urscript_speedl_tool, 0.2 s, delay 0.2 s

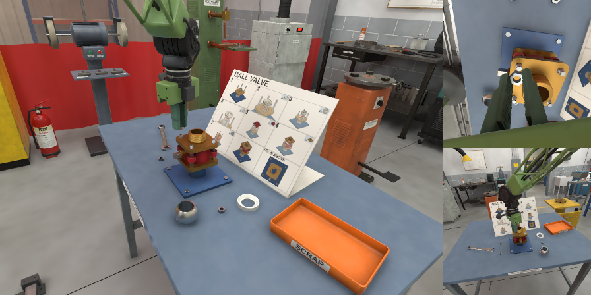R -104 309 668, 0 100 0, 58 0 81, 16. Base. Camera 466, 2 48 88, 100 -5 0

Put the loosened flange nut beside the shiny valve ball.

speedl(in_tool([-0.098, -0.145, 0.044, -0.02, 0.00, 1.09]), a=5)
rq_move(224)
set_base([0.000, 0.000, 0.00])
